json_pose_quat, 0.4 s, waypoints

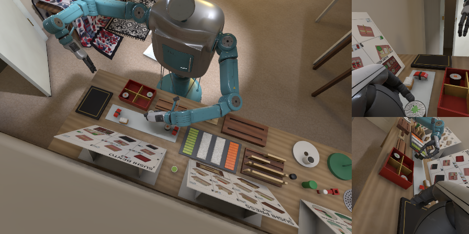R 453 -421 136, 0 0 -100, 34 94 0, 96, tips 15 -12 123, 21 106 124, 4 106 125. L 556 18 91, -39 -45 -80, -67 73 -9, 18, tips 15 -24 124, 15 -71 125, 6 -43 72. Base. Camera 879 235 969, -37 -9 -92, -39 92 7
{"right": {"position": [0.453, -0.421, 0.136], "rotation": [0.000, 0.173, 0.985, 0.000], "gripper": 0.096, "thumb": [0.015, -0.012, 0.123], "index": [0.021, 0.106, 0.124], "middle": [0.004, 0.106, 0.125]}, "left": {"position": [0.556, 0.018, 0.091], "rotation": [0.273, 0.331, -0.890, 0.152], "gripper": 0.018, "thumb": [0.015, -0.024, 0.124], "index": [0.015, -0.071, 0.125], "middle": [0.006, -0.043, 0.072]}, "base": [0.000, 0.000, 0.000]}

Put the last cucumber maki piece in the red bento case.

{"left": {"position": [0.452, -0.072, 0.087], "rotation": [0.244, 0.347, -0.879, 0.217], "gripper": 0.015, "thumb": [0.015, -0.026, 0.124], "index": [0.015, -0.069, 0.125]}}
